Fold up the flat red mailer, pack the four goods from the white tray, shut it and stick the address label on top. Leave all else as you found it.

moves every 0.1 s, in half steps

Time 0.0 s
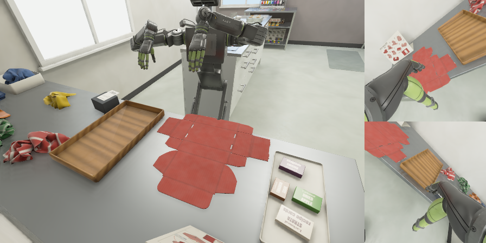C536 R443592535500600500467500405096t515488623i521606624m504606625r487607622l472604602e407579610 L511576472500600501533499594096t515512623i521394624m504394625r487393622l472396602e592552503

R503498501 L503498501
R503492501 L504492502
R504480502e500482500 L504480502e500482500
R504464502e501464502 L503464501e500466500
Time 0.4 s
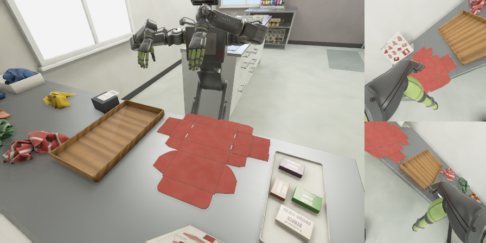C536 R443588535500600500467500405096t515488623i521606624m504606625r487607622l472604602e408578610 L511573472501600501533499594096t515512623i521394624m504394625r487393622l472396602e592550503

R503450501e501456497 L503452501e497456499
R503446501e501456494 L502446503e496454501
R501446502e499454496 L502446503e498452501
R502454503e500458500 L503456501e500458500
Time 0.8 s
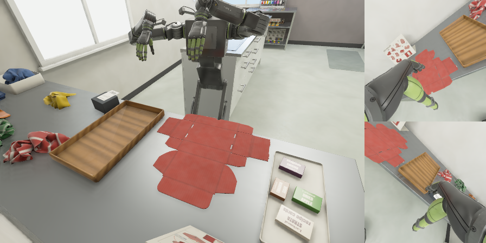C536 R443577535500600500467500405096t515488623i521606624m504606625r487607622l472604602e408567609 L511562472501600501533499594096t515512623i521394624m504394625r487393622l472396602e591540503

R504458502e500460500 L503458501e500460500
R504462502e501460502 L504460502e500462500
R503472501e500466507 L504474502e502470499
hold
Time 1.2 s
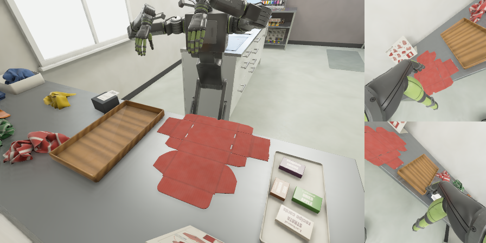C536 R443571535500600500467500405096t515488623i521606624m504606625r487607622l472604602e407559610 L511555472501600501533499595096t515512623i521394624m504394625r487393622l472396602e591532503

hold
L504498502
hold
hold
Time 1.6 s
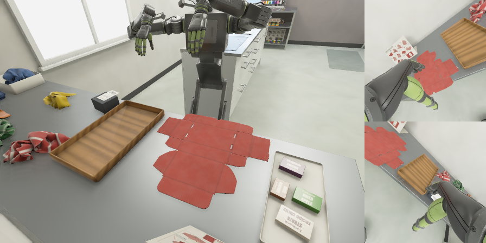C536 R443571535500600500467500405096t515488623i521606624m504606625r487607622l472604602e407558610 L511555472501600501533499595096t515512623i521394624m504394625r487393622l472396602e592531503

R504496502 B501501500
B504506499
B510513498
B517522497
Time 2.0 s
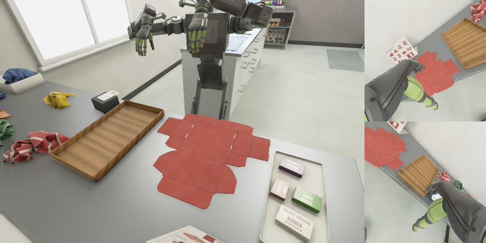C536 R445571533500600500467500406096t515488623i521606624m504606625r487607622l472604602e409559607 L513555469501600501533499594096t515512623i521394624m504394625r487393622l472396602e593531500

L509502492 B523530496
B528538494
B533543493
B536547493
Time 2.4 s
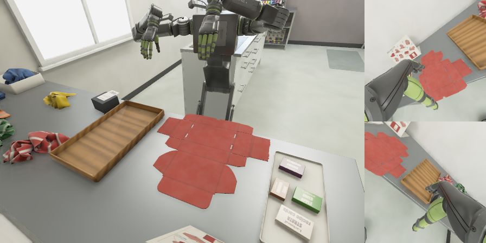C536 R456571515500600500465500406096t515488623i521606624m504606625r487607622l472604602e420559592 L523555450500600501535499594096t515512623i521394624m504394625r487393622l472396602e603532483

B538550493
B539551492
B540552492
B539551492
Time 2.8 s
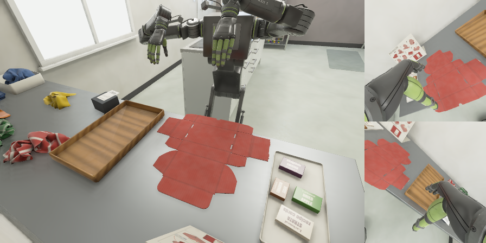C536 R470571493500600500463500407096t515488623i521606624m504606625r487607622l472604602e436558572 L535555427501600501537499593096t515512623i521394624m504394625r487393622l472396602e615531457

B537549493
B534545493
B530540494
B526534495
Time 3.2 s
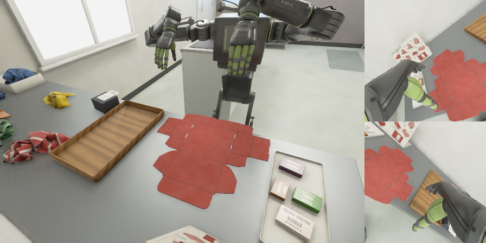C536 R481571474500600500461500408096t515488623i521606624m504606625r487607622l472604602e449558553 L545555406500600501539499592096t515512623i521394624m504394625r487393622l472396602e626531435

B521527496
B515519497
B508511498
hold
